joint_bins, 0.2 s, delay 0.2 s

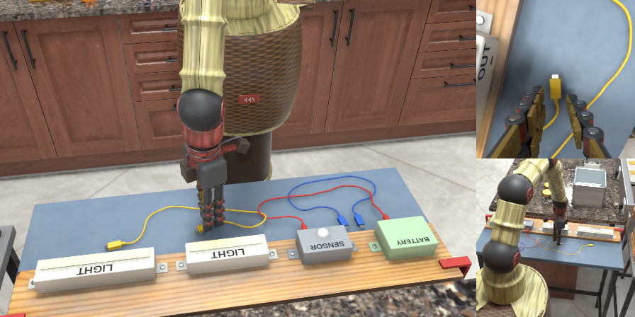R joints 15 33 39 79 0 29 54, 597 -150 39, 0 0 -100, -93 -36 0, 28. Torso joints 372. Base. Camera 1277 -179 777, -75 10 -65, 14 99 0

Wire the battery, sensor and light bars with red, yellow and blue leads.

128 129 128 127 128 127 128 53 128 128 128 128
